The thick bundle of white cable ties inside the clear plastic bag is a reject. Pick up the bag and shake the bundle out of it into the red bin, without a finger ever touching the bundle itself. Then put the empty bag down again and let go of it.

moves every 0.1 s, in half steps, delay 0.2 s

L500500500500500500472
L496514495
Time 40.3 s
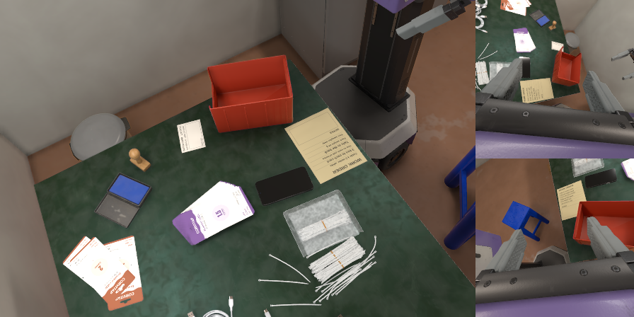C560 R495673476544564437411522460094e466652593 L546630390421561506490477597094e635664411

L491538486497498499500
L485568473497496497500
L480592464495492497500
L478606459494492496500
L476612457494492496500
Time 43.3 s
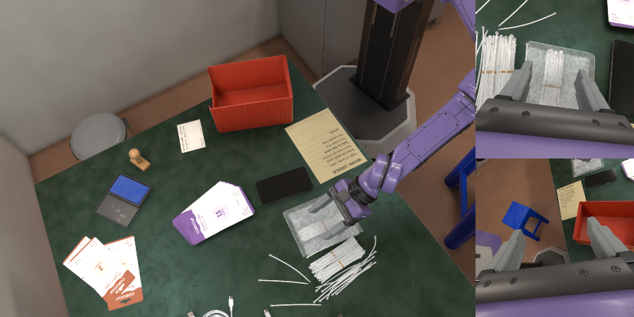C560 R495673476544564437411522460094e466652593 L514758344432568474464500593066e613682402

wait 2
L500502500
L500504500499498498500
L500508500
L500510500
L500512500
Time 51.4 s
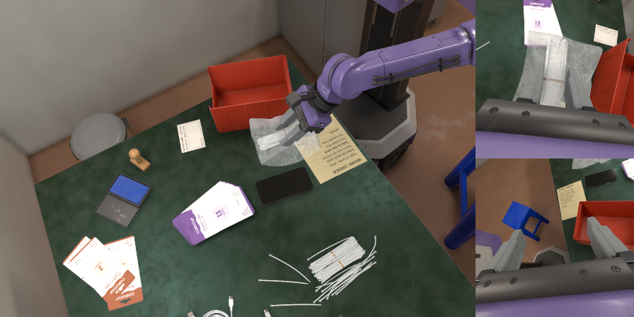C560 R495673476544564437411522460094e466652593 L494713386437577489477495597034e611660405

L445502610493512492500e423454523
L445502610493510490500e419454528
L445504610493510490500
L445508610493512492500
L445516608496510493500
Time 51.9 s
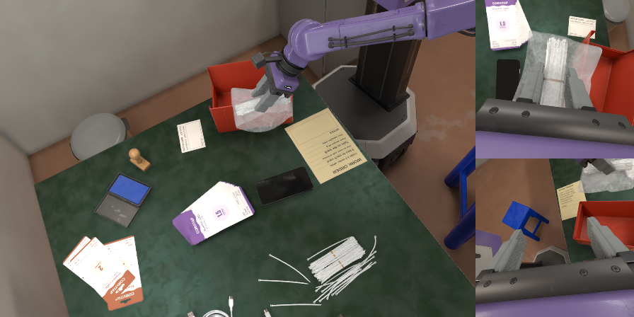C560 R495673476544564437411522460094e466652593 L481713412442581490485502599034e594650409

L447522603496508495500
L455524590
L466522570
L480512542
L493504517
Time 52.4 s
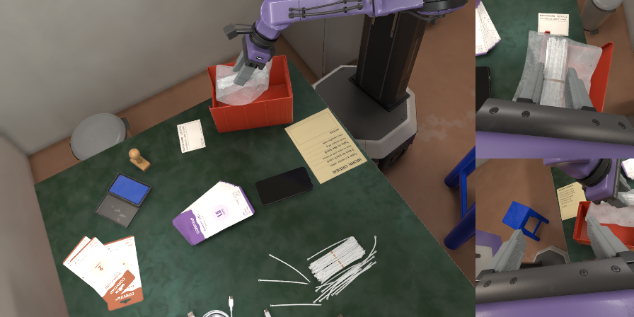C560 R495673476544564437411522460094e466652593 L468717436447584490492507599034e574645418

hold
hold
hold
hold
L500520500494500500500
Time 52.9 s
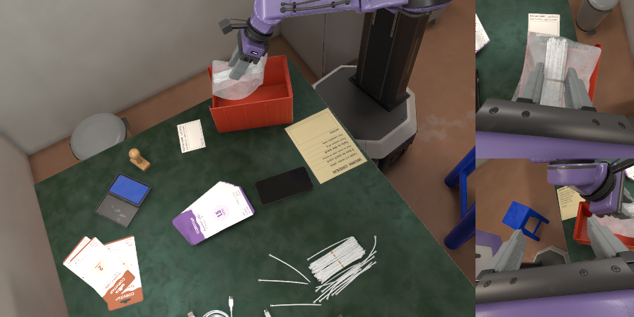C560 R495673476544564437411522460094e466652593 L466718441446584490492507599034e570645420

L501544497487500498500
L501568497480500498500
L503580495477500499500
L502586493477500499500
L501586491479500499500
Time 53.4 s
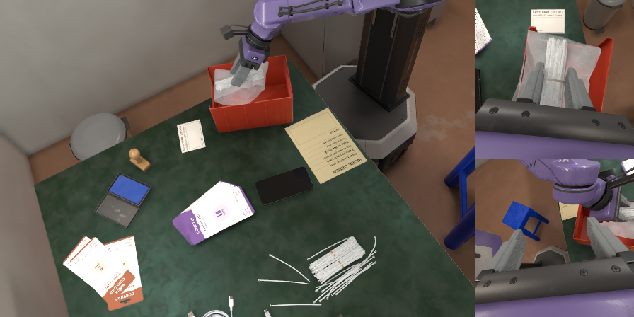C560 R495673476544564437411522460094e466652593 L466727441447583483492516598034e567646422

L501586489485500499500
L503588489
L504584486
L502576487
L503562489
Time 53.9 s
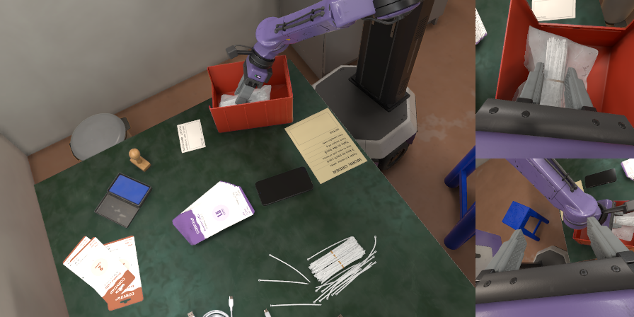C560 R495673476544564437411522460094e466652593 L466748439448581473493528596034e557653425

L500544494
L501524497
L502510499500500500508
L502504499
hold
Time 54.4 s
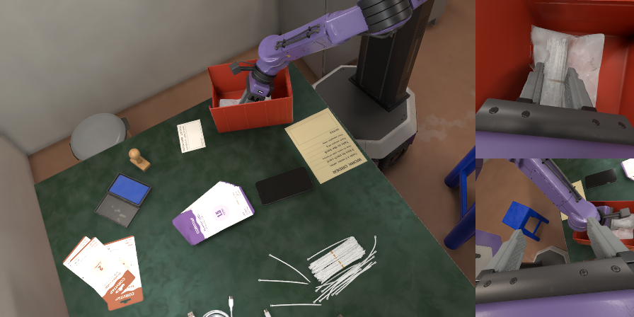C560 R495673476544564437411522460094e466652593 L466759437448581473493528596034e554661424

hold
L500498500502500499500
L499486504510500499500e509490495
L497474511518500498500e516486491
L497470524527500498500
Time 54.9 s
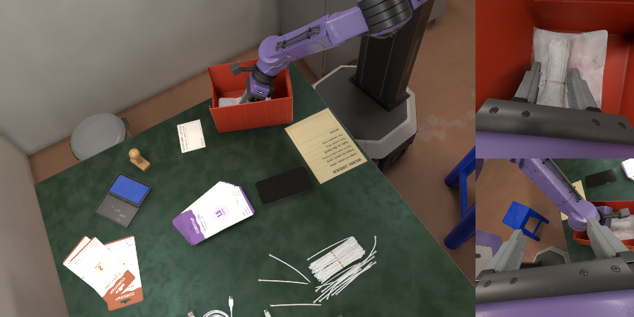C560 R495673476544564437411522460094e466652593 L466760437448581473493527596042e554661424

L497476537530498496500
L498488545530498496500
L496500547528500497500
L496516539518500498500
L498524528
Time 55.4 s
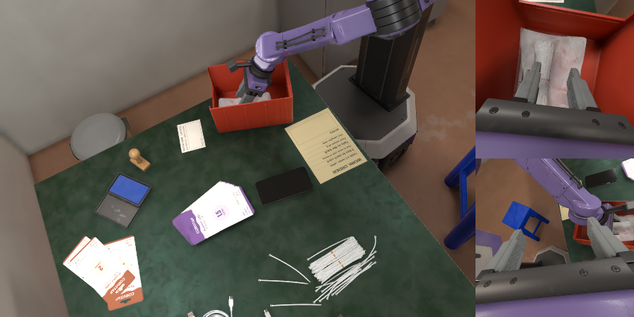C560 R495673476544564437411522460094e466652593 L466755444450586491492506599042e557660422

L499520515
hold
hold
hold
L502500499500500500492
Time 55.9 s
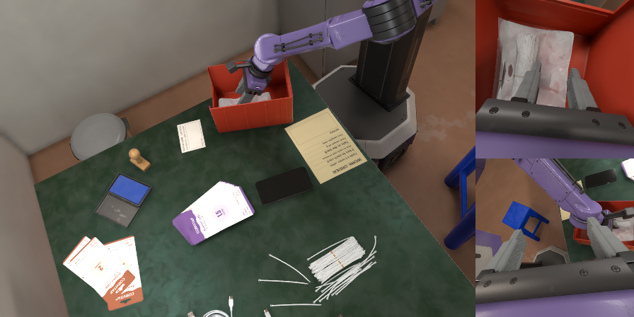C560 R495673476544564437411522460094e466652593 L465758449450587496492500600042e556664422

L500504500
L500508500
L501512502
L501512502
L501512502
L500512500
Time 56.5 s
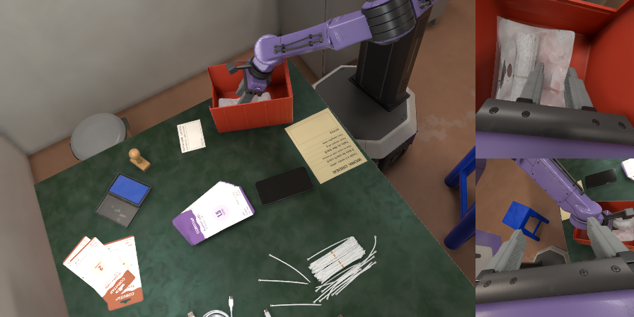C560 R495673476544564437411522460094e466652593 L465760449450587496492500600034e555665422

L502512499
L502512499
L500512500501502502500
L500512500
L500512500
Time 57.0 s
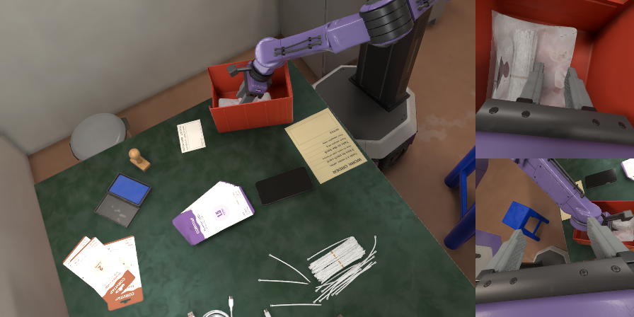C560 R495673476544564437411522460094e466652593 L465762449450587496492500600034e555666422

L503512501
L500500500
hold
hold
hold
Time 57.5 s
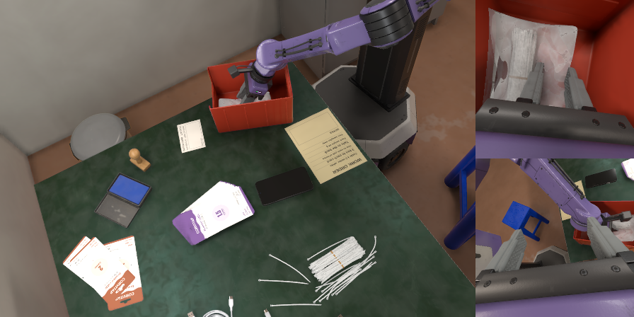C560 R495673476544564437411522460094e466652593 L465763449449586496493500600034e555667421

hold
hold
L503500501500500500490
L504500501500500500490
L506500500500500500490
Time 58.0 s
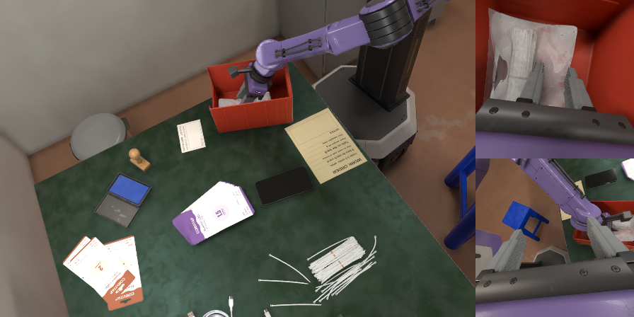C560 R495673476544564437411522460094e466652593 L465763449450586496493500600034e555667422

L506500500502500499490
L504500501502500499490
L503500501500500500493
L502498499500500500493
L502494499500500500495
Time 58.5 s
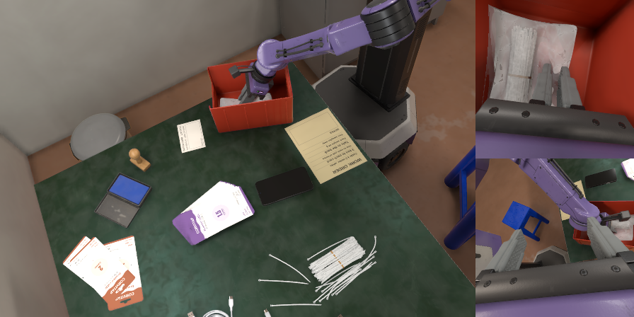C560 R495673476544564437411522460094e466652593 L466763449450586497493499600014e555667421

L500484500
L500476500
L500480500
hold
hold
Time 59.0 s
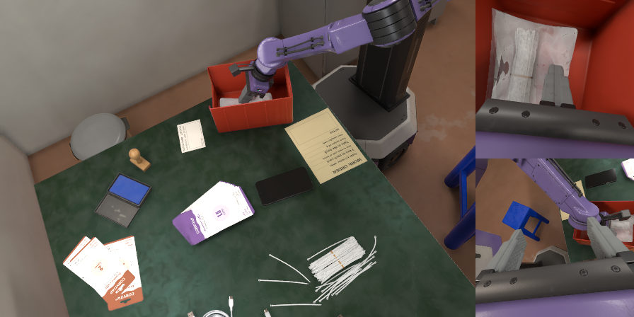C560 R495673476544564437411522460094e466652593 L467761449450586497493499600000e556665421

hold
L488492502499510504520
L478486503501524508534
L468484504501532510500
L464490505501536510518
L463494508502536512500
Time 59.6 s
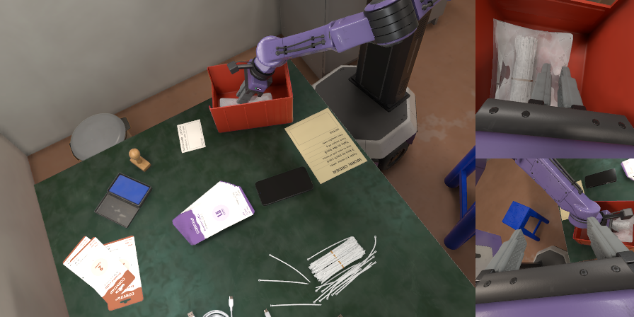C560 R495673476544564437411522460094e466652593 L465759449448585500499500600031e557665420

L463498508502536512500
L466506507501526510500
L472516503500516506500
L484522503499508503500
L494524502
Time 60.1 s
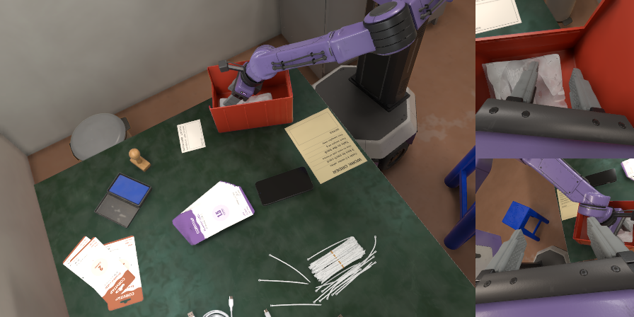C560 R495673476544564437411522460094e466652593 L456758451443581516526500596049e557671419

L498520501
L500514500
L500510500
L500508500
hold
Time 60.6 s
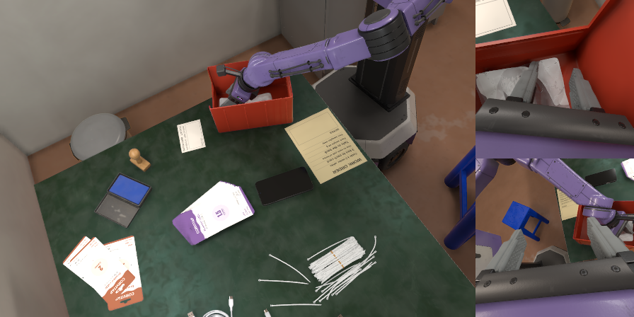C560 R495673476544564437411522460094e466652593 L454763451443580518530500595049e555676420

hold
hold
hold
hold
L500504494502500499488
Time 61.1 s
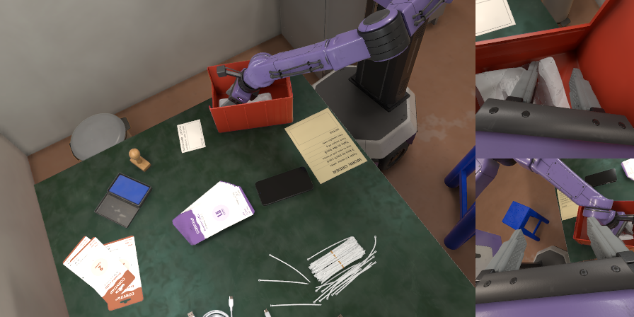C560 R495673476544564437411522460094e466652593 L454763451443580517530501595049e555676420

L499504490502500499476
L498504488
L498504488500500500490
L496504489500500500490
L496504489500500500493
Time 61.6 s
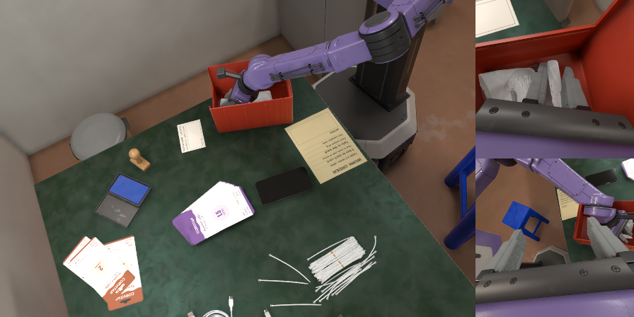C560 R495673476544564437411522460094e466652593 L454763450442580518530500595015e555677419

L497504490499500498493
L499504490499500498495
L498502494
L499498498
L500490500
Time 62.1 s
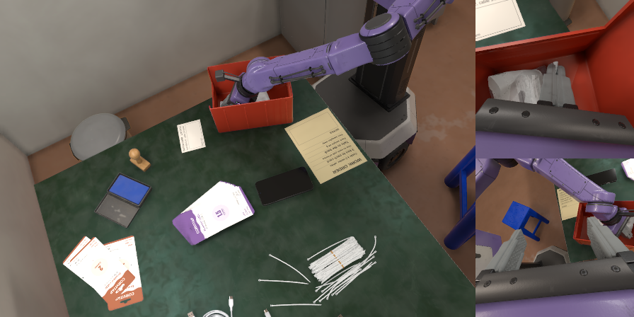C560 R495673476544564437411522460094e466652593 L453763447443580518530500595002e555678419

L500482500
L500482500
hold
hold
hold
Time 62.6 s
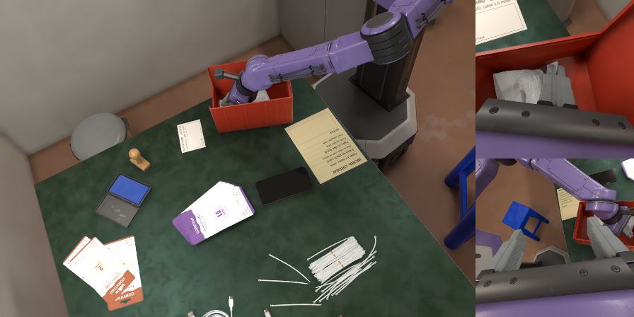C560 R495673476544564437411522460094e466652593 L453761447443580518530500595002e556677419

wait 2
L511470496501492502500
L522440495501484504500
L533410491502478506500
L538400494502476506500
L539394492502474506500
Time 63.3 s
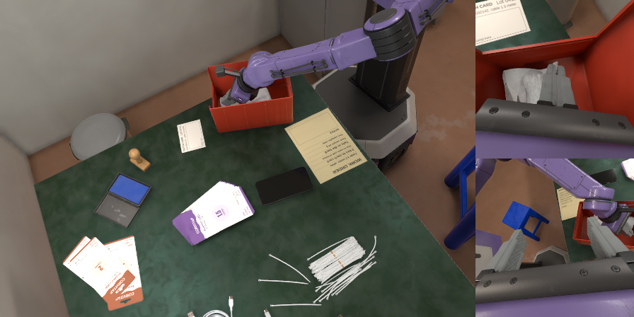C560 R494673476544564437411522460094e466652593 L454756446441579515525500597002e558672418

L537406490501474504500
L525460494501482502500
L512508498e503492501
L502490499
L499442498
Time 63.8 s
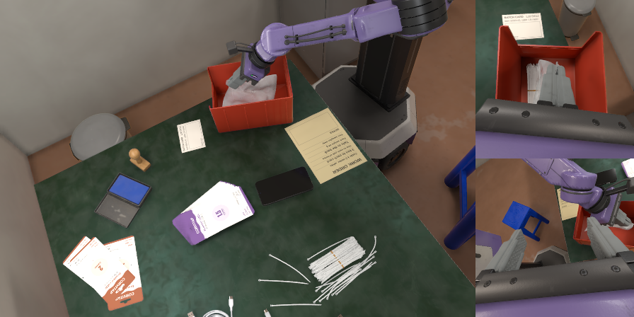C560 R495673476544564437411522460094e466652593 L463735445436576504507500600002e568656415

L500456500
L503502501
L501490502
L497444499
L500456500
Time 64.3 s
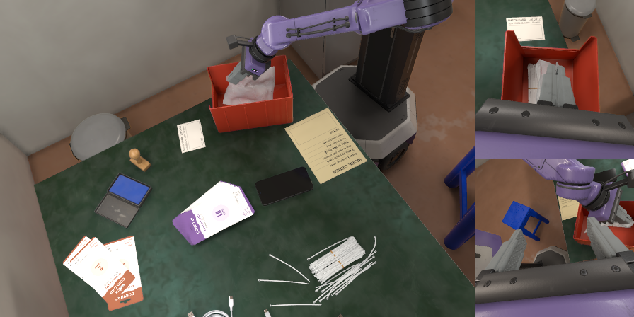C560 R495673476544564437411522460094e466652593 L463731445436577504506500600002e569653416

L503502501
L503488501
L497440499
L500432500
L503462501
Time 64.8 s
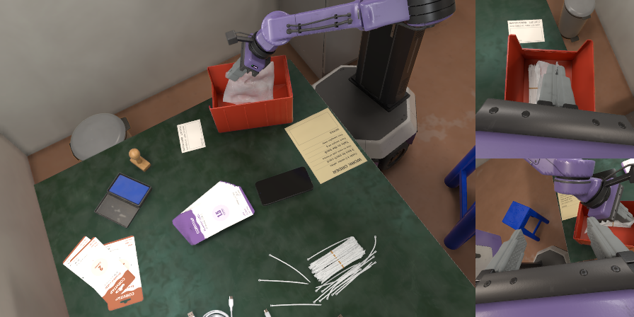C560 R495673476544564437411522460094e466652593 L463726445436577504506500600002e571651416

hold
hold
hold
hold
hold
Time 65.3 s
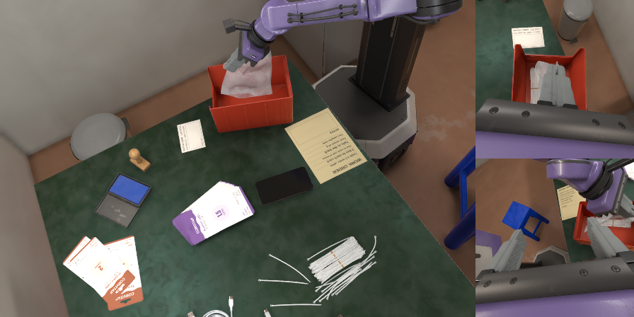C560 R495673476544564437411522460094e466652593 L463717445436577504506500600002e573648417

hold
L499464498
L499426492
L502396474
L506394452
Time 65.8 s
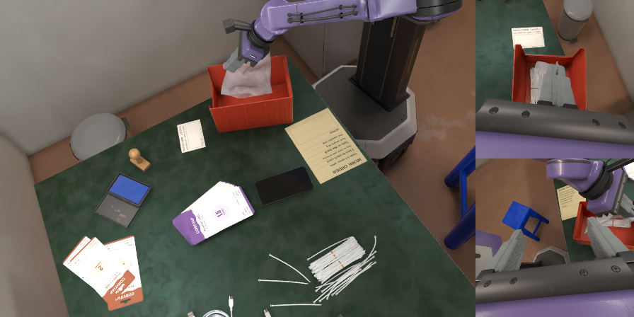C560 R495673476544564437411522460094e466652593 L463716444436577504506500600002e574647417

L507416418501498502500
L507444393499496504500
L511476377500496506500
L515494371499496504500
L526508372499496504500
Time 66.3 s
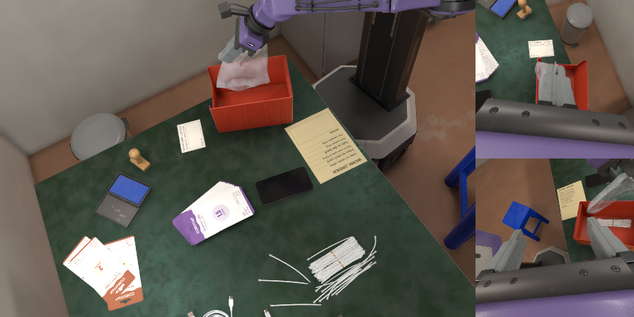C560 R495673476544564437411522460094e466652593 L464696431435576503505500600002e582645414

L538516376499496504500
L550524381499496504500
L558530387499496504500
L564536391499496504500
L567538396499496504500
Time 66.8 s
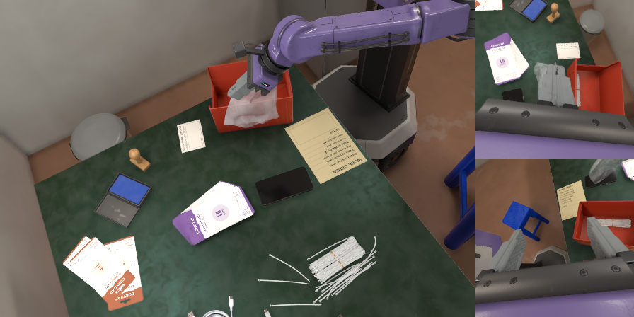C560 R495673476544564437411522460094e466652593 L471697402432573502503500600002e592654407

L570538398501496504500
L570538398499496504500
L570538398499496503500
L570538398499494503500
L570538398501494504500
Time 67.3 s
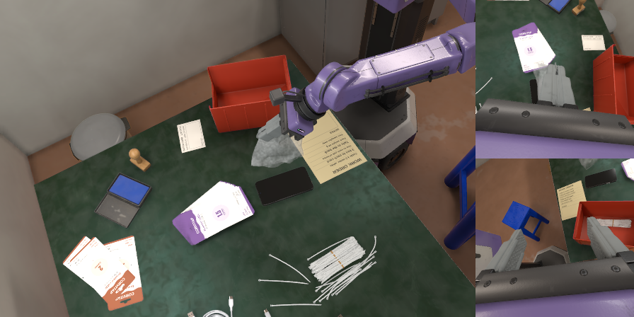C560 R495673476544564437411522460094e466652593 L487706377429570500500500600002e606664404

L571542399499496504500
L567552403499496504500
L560566411499496504500
L542588436
L524608465499498503500
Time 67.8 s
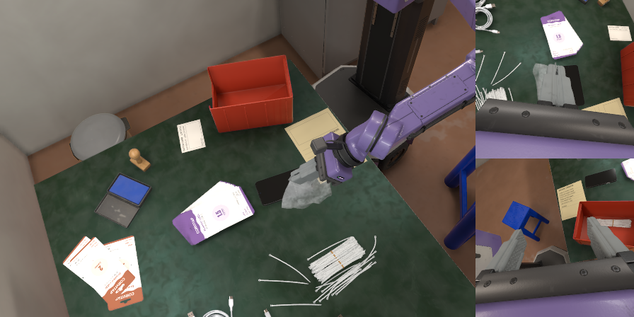C560 R495673476544564437411522460094e466652593 L503715354427568497497500600002e612672403

L506620498
L494624521
L486620540500498500500
L482612548
L483594545
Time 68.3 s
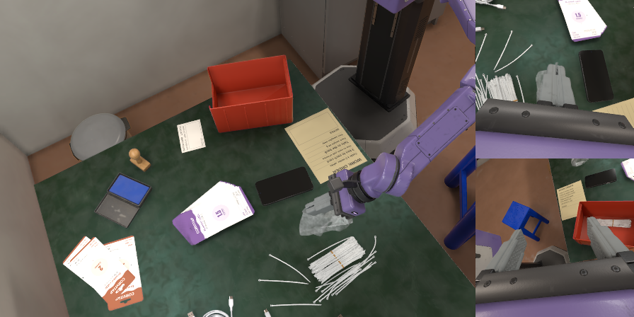C560 R495673476544564437411522461094e466652593 L509740346426567496495500600002e610681402

L486572536
L492542521
hold
hold
hold
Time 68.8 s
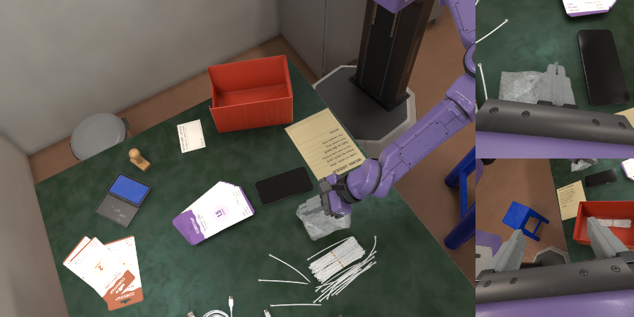C560 R495673476544564437411522460094e466652593 L505760355426567496495500600002e608688402

hold
hold
hold
hold
hold
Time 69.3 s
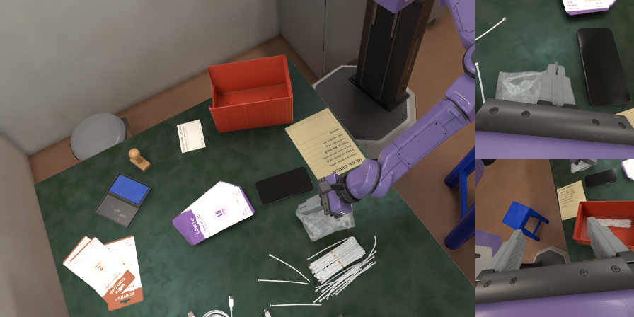C560 R495673476544564437411522460094e466652593 L505761356426567496495500600002e608688402

hold
hold
hold
hold
hold
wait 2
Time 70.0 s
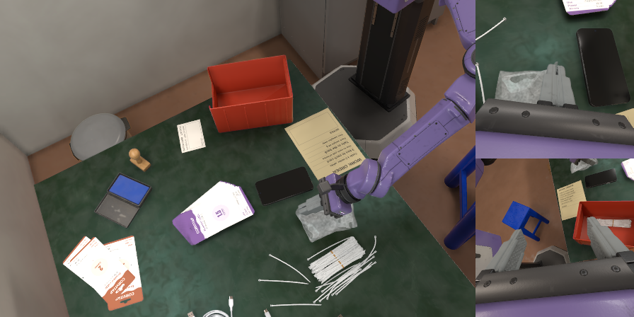C560 R495673476544564437411522460094e466652593 L505761355426567496495500600002e608688402

hold
hold
L501498502500500500540
L499496503500500500540
L500494500500500500540
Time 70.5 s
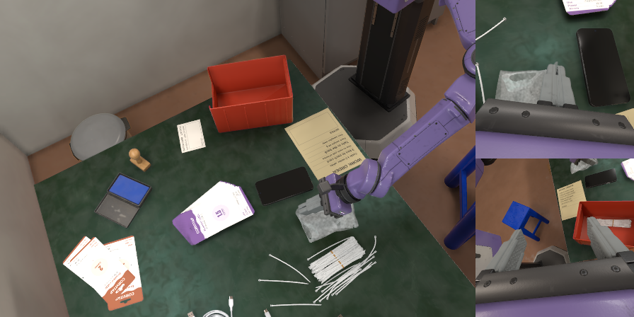C560 R495673476544564437411522460094e466652593 L505761355426567496495500600002e608688402

L500488500500500500521
L502470499
L503448503
L513424506
L524412509
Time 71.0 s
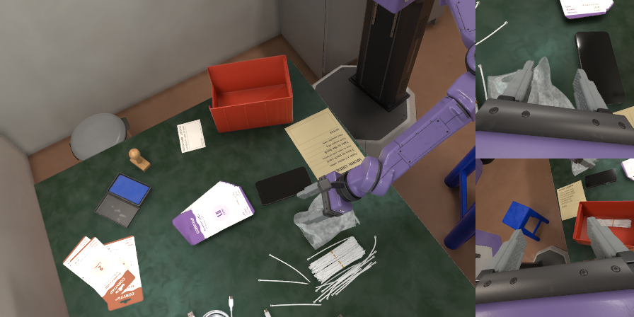C560 R495673476544564437411522460094e466652593 L505757356426567496495500600062e609687402

L538408515
L550412519
L562420524
L567428527
L563440526
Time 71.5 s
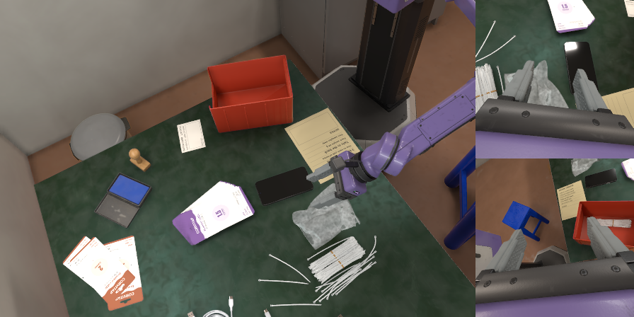C560 R495673476544564437411522460094e466652593 L513737359426567495494501600062e621679404

L553452521
L531472513
L514488506
hold
hold
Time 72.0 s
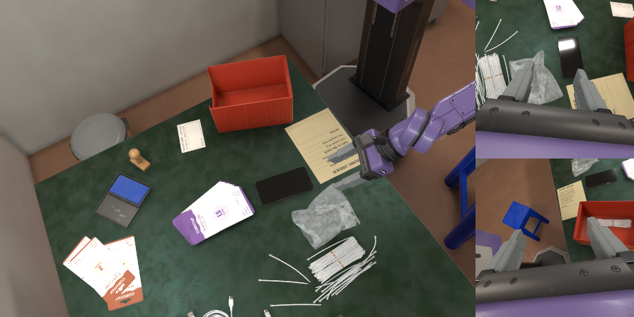C560 R495673476544564437411522460094e466652593 L525726363426567495494500600062e636680410

hold
hold
L500500500
hold
hold
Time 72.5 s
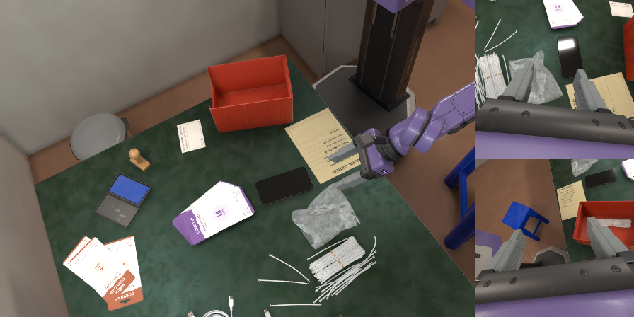C560 R495673476544564437411522460094e466652593 L525726363426567496495500600062e637680410

hold
hold
hold
hold
hold
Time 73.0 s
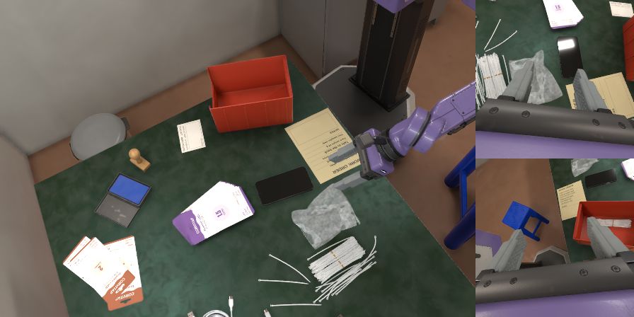C560 R495673476544564437411522460094e466652593 L525726363426567496495500600062e636680410

done
